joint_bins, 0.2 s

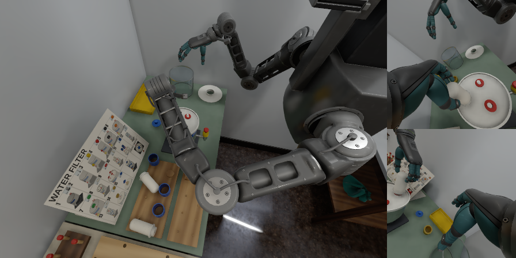R joints 20 17 5 131 33 -99 -3, 509 -244 1114, 24 9 -97, 91 33 25, 96, tips 15 -12 123, 21 106 124, 4 106 125, -13 107 122. L joints 76 31 -73 90 94 -67 -28, 549 18 1058, 0 1 -100, -16 99 1, 50, tips 15 -14 124, 24 -79 125, 6 -80 125, -10 -42 61. Torso joints 391. Base. Camera 374 519 1638, 8 -56 -82, -98 -19 3

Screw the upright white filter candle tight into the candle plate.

128 128 128 128 128 128 128 255 128 128 128 128 128 128 128 128 128 128 128 128 128 135 123 154 76 135 223 135 128 128 128 128 128 128 128 128 128 128 128 130 128 128 128 128
